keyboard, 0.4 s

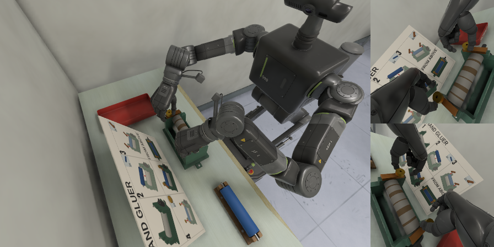R -59 538 416, 1 100 0, -53 1 -85, 19, tips 26 22 125, 15 69 125, 6 43 74, -10 40 66, -21 39 60. L 19 539 273, 0 100 0, 100 0 1, 21, tips 6 -21 124, 15 -69 126, 6 -43 74, -10 -40 66, -21 -39 60. Base. Camera 681, 2 82 58, 100 -2 0

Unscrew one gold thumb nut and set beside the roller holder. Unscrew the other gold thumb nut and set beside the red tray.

R> d12 w31 x4 thumb -3 3 -1 index -1 1 0 L> d30 w6 x5 thumb 2 -1 0 B 0 -1 -0.2
